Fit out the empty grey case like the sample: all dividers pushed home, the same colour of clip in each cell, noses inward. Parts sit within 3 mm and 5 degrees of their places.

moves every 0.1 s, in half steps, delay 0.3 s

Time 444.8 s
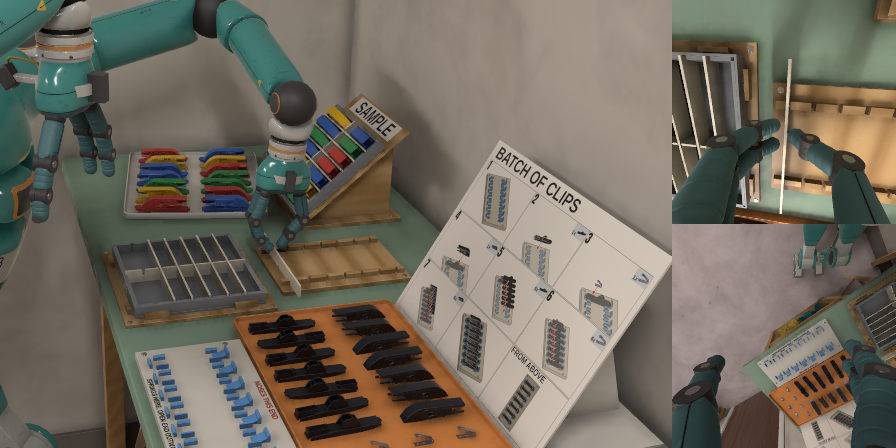C524 R433612522500600501522499597126t500425646i512574647m488574647e386585472 L487679637491600496594510532008t500513645i512488647m488488646e454599700

hold
hold
Lt500495500i500505500m500504501
hold
Lt500495500i500505500m500504500
Li500505500m500506500
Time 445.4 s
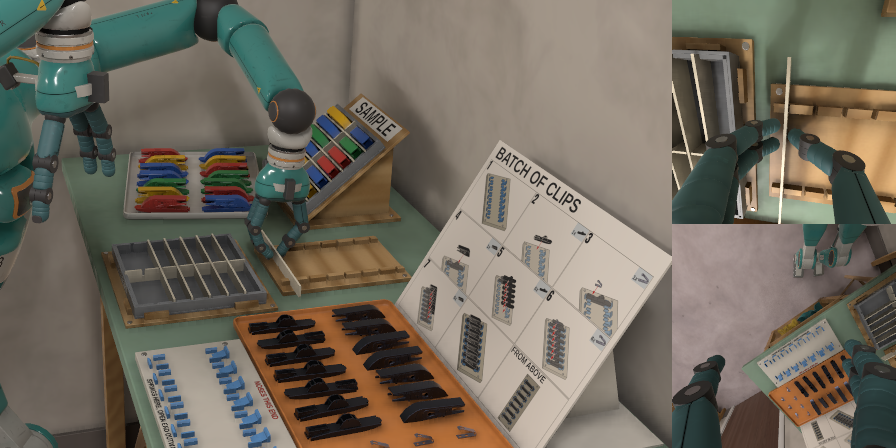C524 R433612522500600501522499597126t500425646i512574647m488574647e386585472 L487682637491600497594509533008t500513645i512488647m488488646e454600699

L500496500t500489495i500508496m500508496
L500488500t500479488i500516492m500516492
L497476500t500471481i500522487m500521487
L493466499i500521488
L475464492i500522488m500522488
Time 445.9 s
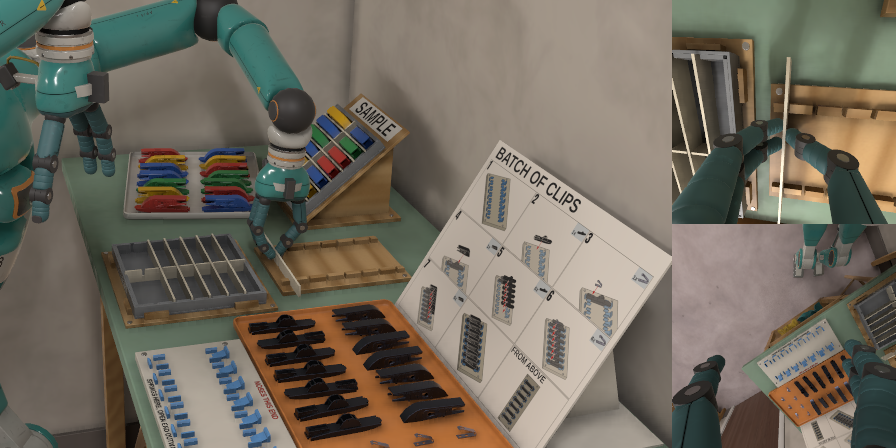C524 R433612521500600501522499597126t500425646i512574647m488574647e386585472 L487682637491600497594509533000t500509646i512493647m488493647e454600699

L450472481502500501500
L425482473503500503500
L405490466e497480495
L395496463503500500500
L391498462504500501500
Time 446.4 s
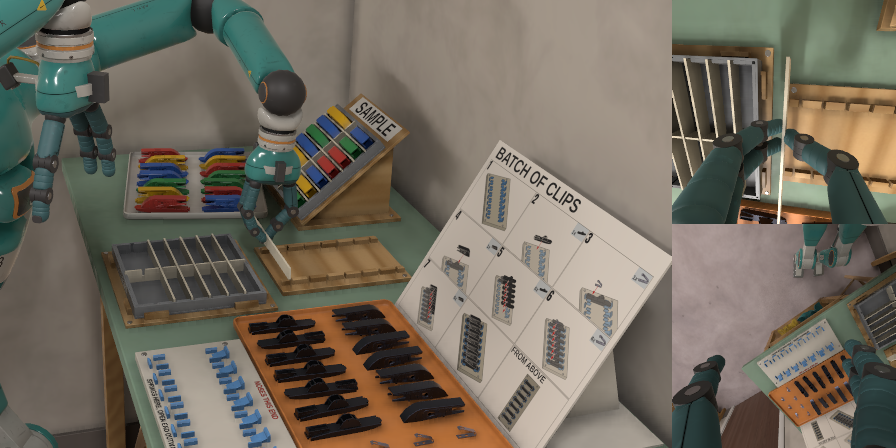C524 R433612522500600501522499597126t500425646i512574647m488574647e386585472 L481674635491600497594509533000t500507645i512493646m488493646e452597701

L392498463
L392498463503500503500
L402500467
L421506472e520492452
L447512482500500503500
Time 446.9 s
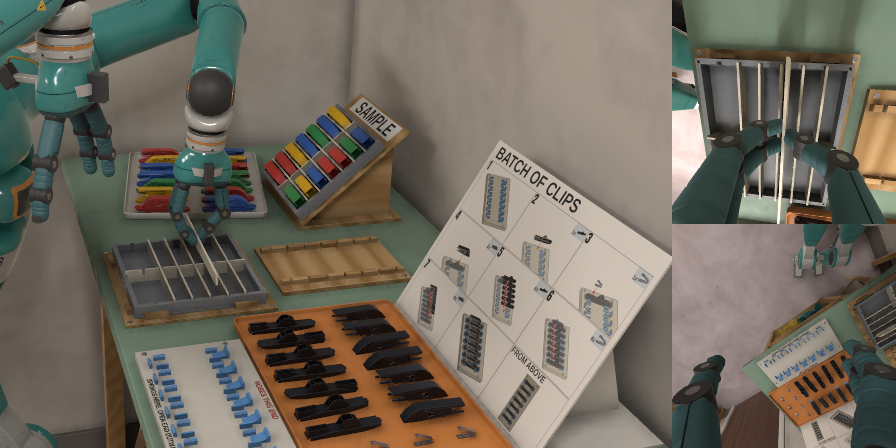C524 R433612521500600501522499597126t500425646i512574647m488574647e386585472 L453672625491600500594508533000t500507644i512493646m488493646e454593697

L474514491
L490510497
hold
hold
hold
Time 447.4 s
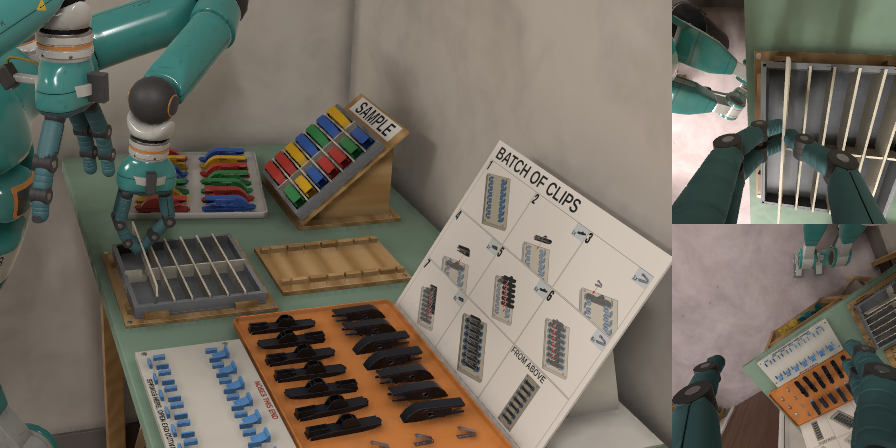C524 R433612521500600501522499597126t500425646i512574647m488574647e386585472 L434674619490599502594509533000t500507644i512493646m488493646e459592686

L503502500
L503506500499498504500
L501510498
L501510498500500503500
L501508498
L501506498498500499500
